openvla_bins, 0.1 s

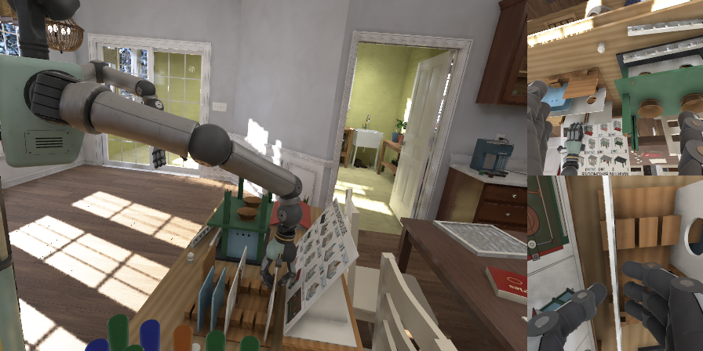R 37 332 916, -17 95 27, -98 -19 5, 16, tips 0 -18 145, 23 16 146, 0 16 146, -23 16 146. L -387 -65 1239, 31 95 5, 44 -19 88, 126, tips 0 76 145, 23 -74 147, 0 -74 147, -23 -74 147. Base. Camera 709, 9 -96 -27

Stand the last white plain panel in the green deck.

128 128 128 128 128 128 33 128 128 128 128 128 128 128 128 128 128 128 128 128 128 128 128 128 128 255 128 128 128 128 128 128 128 128 128 128 128 128 128 128 128
